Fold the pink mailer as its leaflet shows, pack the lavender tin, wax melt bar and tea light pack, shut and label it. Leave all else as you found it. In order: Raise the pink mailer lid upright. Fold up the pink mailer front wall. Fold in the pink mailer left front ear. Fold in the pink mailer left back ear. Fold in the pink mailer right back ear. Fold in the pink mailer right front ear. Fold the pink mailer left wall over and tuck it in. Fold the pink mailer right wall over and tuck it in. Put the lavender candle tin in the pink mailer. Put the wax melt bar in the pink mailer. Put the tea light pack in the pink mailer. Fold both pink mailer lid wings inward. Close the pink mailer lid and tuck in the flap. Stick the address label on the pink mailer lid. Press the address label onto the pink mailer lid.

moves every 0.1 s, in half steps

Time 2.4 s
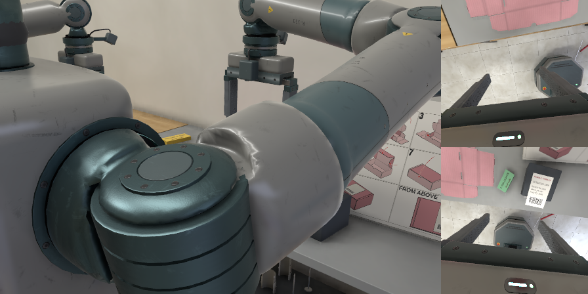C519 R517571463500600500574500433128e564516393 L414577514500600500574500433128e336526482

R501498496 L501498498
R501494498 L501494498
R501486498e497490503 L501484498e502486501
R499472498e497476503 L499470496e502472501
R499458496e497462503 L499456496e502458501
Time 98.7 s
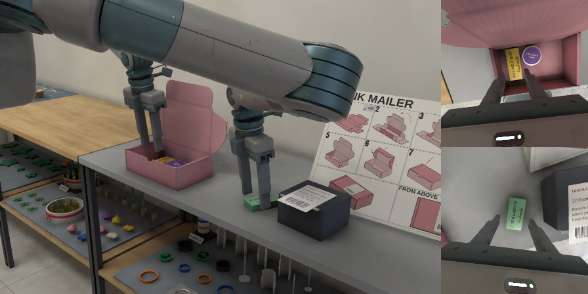C519 R520618489512599506544500410076e533529406 L449603548510599510573499432049e382503592

R496514499500500500463 L479442524497534495500e444456523
L476468529496540493500e434478524
L475478533496544493500e430484521
R498498499 L475486533496544493500e428486521
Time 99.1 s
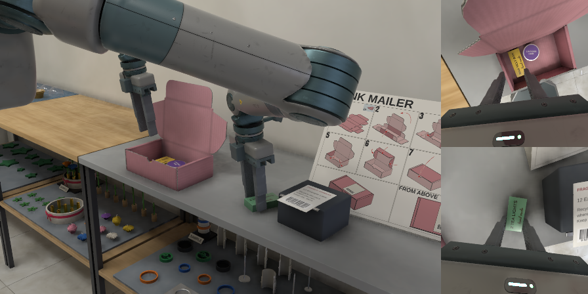C519 R520620489512599506544500410041e533530406 L446595552515599506559496419049e371496596

L475488531496544493500e433488518
L477484531496544493500
L477482531496544491500
L475488533496544491500
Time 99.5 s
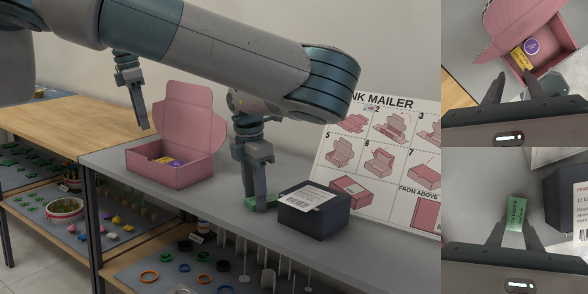C519 R520620489512599506544500410041e532529406 L442592559521598497531491405049e358494599

L475486533496544491500
L477486533496544493500
L479486532496544493500
L479486532496544493500
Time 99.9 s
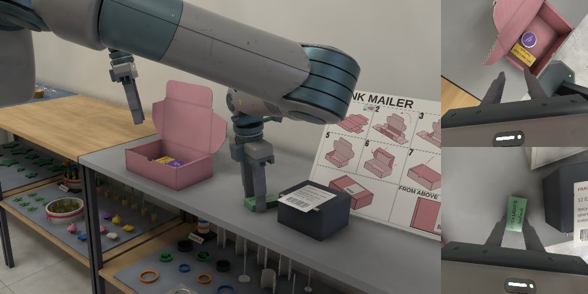C519 R520620489512599506544500410041e532529406 L438590565524596488504487401049e347493600

L479486532496544491500
L479486532496544491500
L481488532496544491500
L483490533496544493500
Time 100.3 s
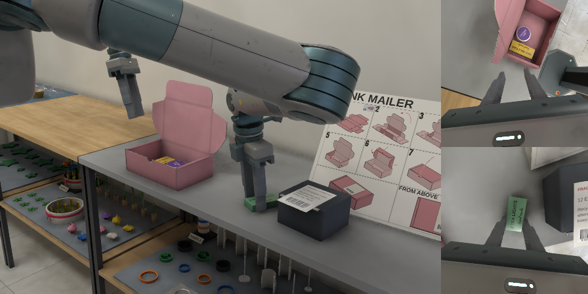C519 R520620489512599506544500410041e532529406 L435588570525595481480485403049e339494600

L485492535498544493500e484508498
L488494536498544491500e492512500
L490494537496544491500e500518500
L492494539496544491500e504518501
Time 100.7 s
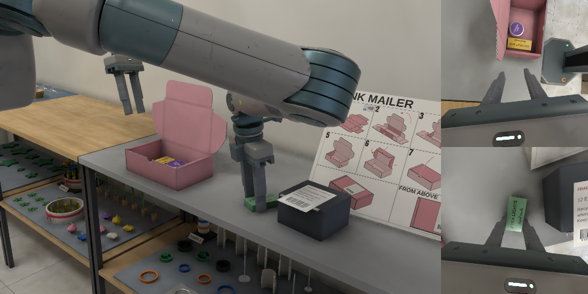C519 R520620489512599506544500410041e533530406 L432587577522593471451485414049e336496600

L492500537496542493500
L495498526498530493500
hold
hold
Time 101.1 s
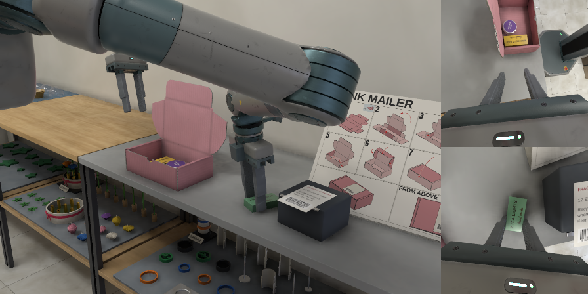C519 R520620489512599506544500410041e533530406 L432587583520591465435485426049e337499600

L499498498502500501500
hold
hold
hold
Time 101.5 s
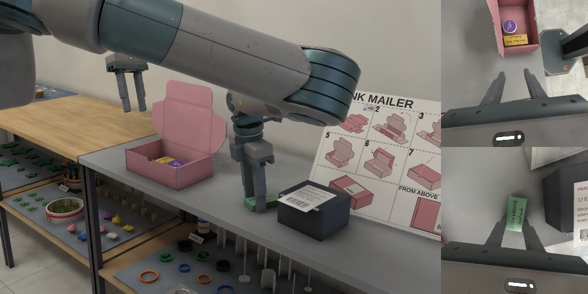C519 R520620489512599506544500410041e533530406 L432587583519592465435486426049e337499600

hold
hold
hold
R501498498
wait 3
R498452499
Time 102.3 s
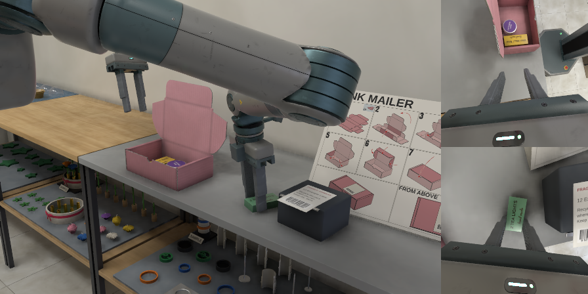C519 R520620489512599506544500410041e533530406 L432587583519592465435486426049e337499600

R496406501
R481384508500496500500
R461396515500492500500
R432430538500486500500
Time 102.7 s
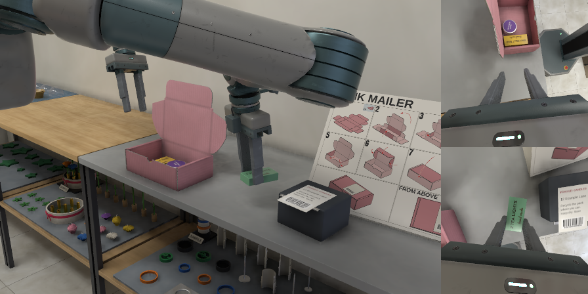C519 R518604490512599506546500411041e535523406 L432587582519592465435486426049e337499600

R410464561500480500500
R397488577498478499500
R395496584498476499500e488520625
R395498584500476500500e482516625
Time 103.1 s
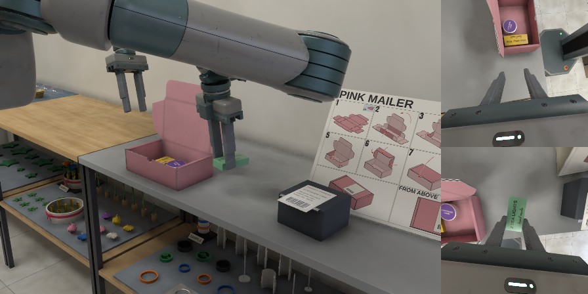C519 R499599505512599507558499419041e534526423 L432587583519592465435486426049e337499600

R395498584500476500500
R394498582501476502500
R394500582501476502500
R396500582502478501500
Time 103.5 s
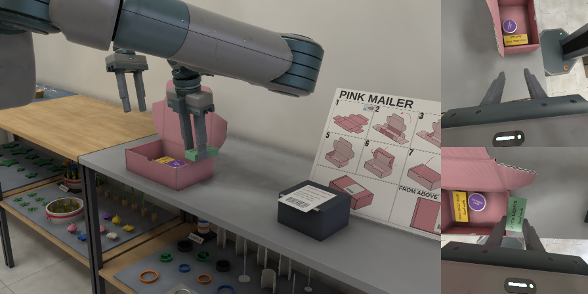C519 R480599519510599509570500428041e528528445 L431587583519592465435486426049e337499600

R401498578500478500500
R430498554
hold
R493498504502498501500
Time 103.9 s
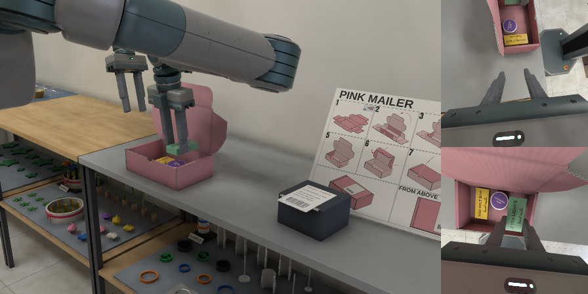C519 R469600529509599509575499434041e521530460 L431587583519592465435486426049e337499600

hold
hold
R499498498
hold
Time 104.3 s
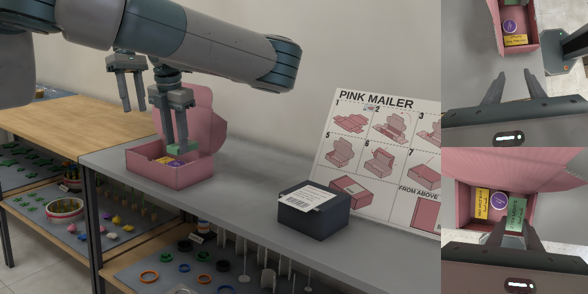C519 R469599528509599510575500434041e522530460 L431587583519592465435486426049e337499600

R500516500
R503548503
R507576504
R509588504
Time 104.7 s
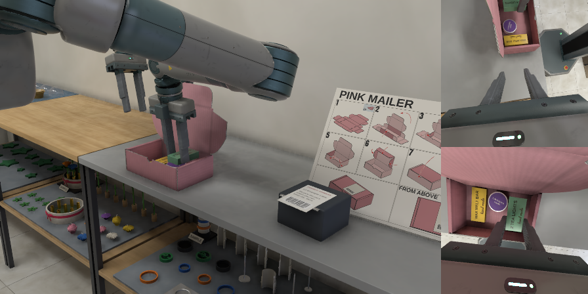C519 R470609529509599510575500434041e520534460 L431587583519592465435486426049e337499600

R507580504502500499500
R504562501
R501538498502500499508
R499518498
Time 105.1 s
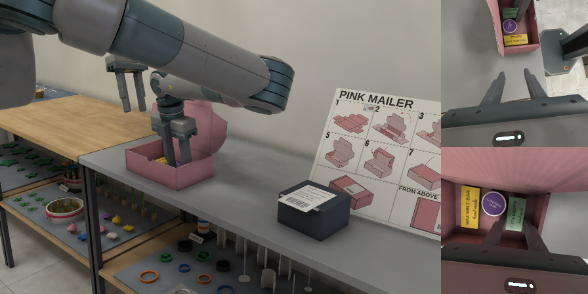C519 R471619530509599511575500434049e518540458 L431587583519592465435486426049e337499600

R501506498500500500500
hold
R501498498
hold
hold
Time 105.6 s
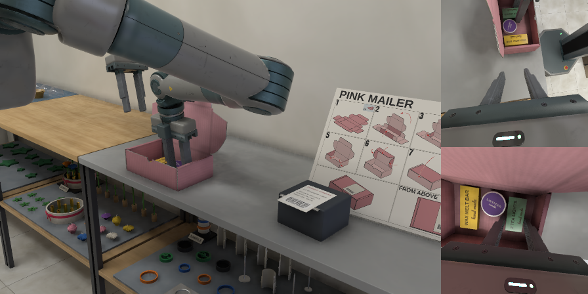C519 R471620530509599510575500434049e518540458 L431587583519592465435486426049e337499600

hold
hold
R501498496
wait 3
R499454496 L512492503
R498410493 L525486509
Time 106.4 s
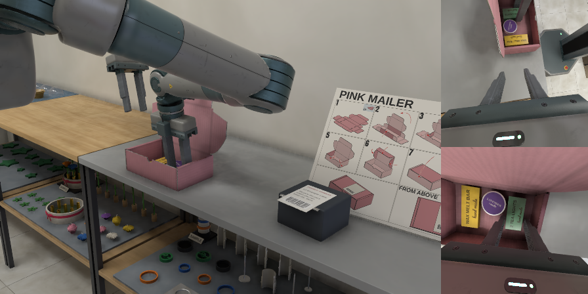C519 R471616530509599510575500434049e519540458 L432587583520592465435486426049e338499600

R500380492499504502500 L533482509
R505382487499510504500 L535484507
R517406484497522510500 L535486501
R526434480495532511500 L536488497
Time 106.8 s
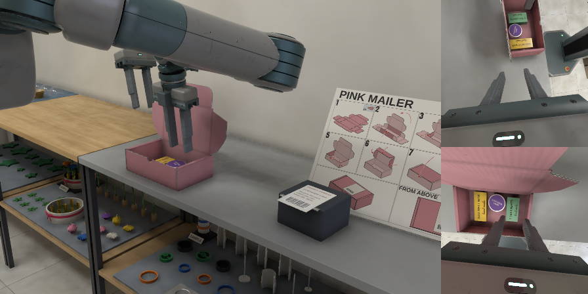C519 R472597528507599509570502428049e523529458 L439584585519592465435485426049e343498600

R533458478494540515500 L534490488
R535470478494542515500 L532494481
R535476476494542515500 L528496478e533496498
R535476476494542515500 L525498476
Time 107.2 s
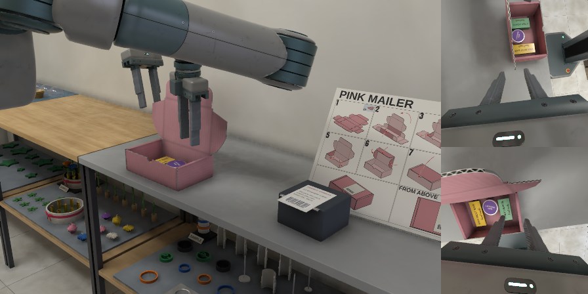C519 R478591524500600504549504413049e526527452 L444583582519592465435485426049e349498600

R535476476496542515500 L525498476
R535476478496542515500 L526500474
R535476478496544515500 L525500476
R537474479494544515500 L525498476
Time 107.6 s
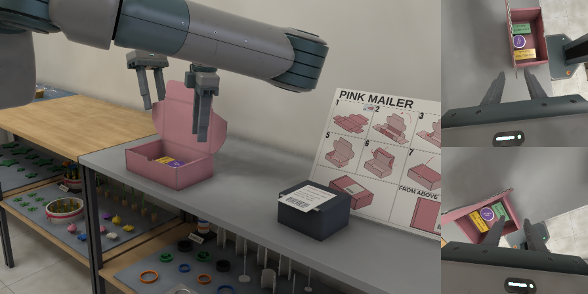C519 R485587520491600503524505403049e530526444 L449584578519592465435486426049e353498599

R537476479494542515500 L523498475
R536476480494542515500 L523498475
R536478482496542515500 L526500474
R535478484496542515500 L525500476e532498496
